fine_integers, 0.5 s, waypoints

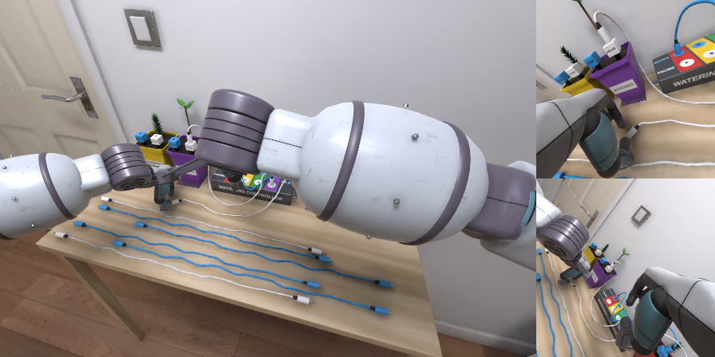R 725 147 239, 30 -2 -95, 81 53 25, 13, tips 24 35 134, 26 82 136, 9 54 93. L 787 396 17, 0 0 -100, -92 -39 0, 9, tips 24 -37 133, 26 -80 135, 9 -54 93. Base. Camera 334 -27 578, 74 18 -65, 25 -97 2
72452,14706,23925,13825,25028,1903,1314,2412,3475,13370,2560,8214,13569,869,5445,9280,78726,39552,1739,26176,-17300,21,949,2428,-3707,13321,2596,-7966,13530,865,-5425,9300,0,0,0

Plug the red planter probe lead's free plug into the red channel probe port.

72521,14695,23903,13826,25032,1910,1388,2415,3469,13371,2684,8352,13560,870,5446,9201,78993,39594,110,26682,-16680,23,895,2427,-3714,13321,2651,-7974,13501,860,-5415,9207,4,15,0
